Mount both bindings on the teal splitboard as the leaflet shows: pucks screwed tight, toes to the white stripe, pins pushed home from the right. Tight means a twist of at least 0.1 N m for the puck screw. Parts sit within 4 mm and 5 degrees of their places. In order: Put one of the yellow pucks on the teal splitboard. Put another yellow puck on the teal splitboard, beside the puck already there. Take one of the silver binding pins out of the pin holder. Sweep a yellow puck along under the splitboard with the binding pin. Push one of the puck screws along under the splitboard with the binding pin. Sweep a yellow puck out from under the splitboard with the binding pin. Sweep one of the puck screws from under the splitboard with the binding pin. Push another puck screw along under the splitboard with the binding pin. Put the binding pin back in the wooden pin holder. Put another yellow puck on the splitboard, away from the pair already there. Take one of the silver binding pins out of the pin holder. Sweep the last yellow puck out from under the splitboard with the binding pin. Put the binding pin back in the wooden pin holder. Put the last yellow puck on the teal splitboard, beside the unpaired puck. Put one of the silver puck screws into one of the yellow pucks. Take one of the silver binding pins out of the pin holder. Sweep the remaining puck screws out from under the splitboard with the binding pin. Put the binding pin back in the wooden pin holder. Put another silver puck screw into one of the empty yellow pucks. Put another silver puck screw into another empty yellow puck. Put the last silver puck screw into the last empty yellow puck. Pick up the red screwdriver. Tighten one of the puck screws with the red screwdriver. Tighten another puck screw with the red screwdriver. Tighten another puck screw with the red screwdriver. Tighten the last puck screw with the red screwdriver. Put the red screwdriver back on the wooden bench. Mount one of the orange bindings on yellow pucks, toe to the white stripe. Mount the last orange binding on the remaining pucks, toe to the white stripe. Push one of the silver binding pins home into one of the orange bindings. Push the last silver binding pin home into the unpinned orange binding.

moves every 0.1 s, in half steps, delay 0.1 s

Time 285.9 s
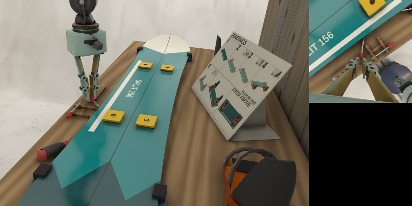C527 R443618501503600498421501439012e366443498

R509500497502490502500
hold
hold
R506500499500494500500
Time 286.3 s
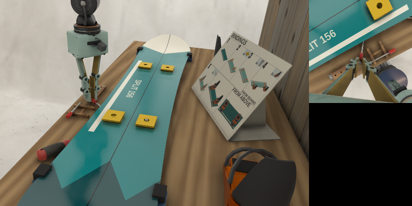C527 R445619499501600500427501432012e367444496

R512502498500488502500
R515504496500484502500
R515504494500484500500
R515502494500484498500
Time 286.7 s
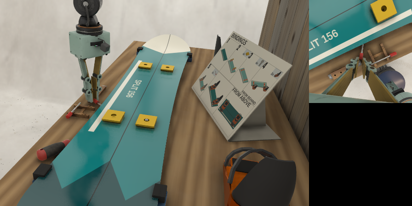C527 R447619499500600500432500427012e369445496

R515502494500484498500
R515500494500484498500
R517502495498484498500
R517502495498486498500
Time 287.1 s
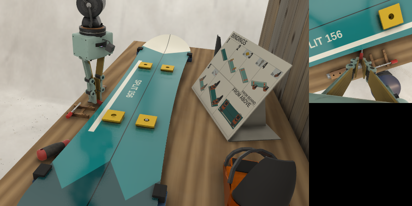C527 R450619498501600500442501419012e370447495

R515504494498484498500
R513504492499480496500
R512504490499476496500
R508504487497470495500
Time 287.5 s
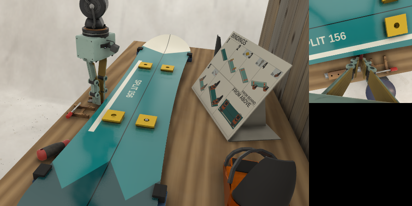C527 R453620497502600499452500412012e372448495

R506504485499466496500
R506502485498466498500
R506500487500468500500
R506502501500480502500
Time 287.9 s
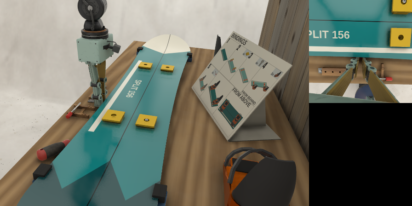C527 R455621493505600499475500403012e372448493

R506502515
R504502523
R504500525
R504502523
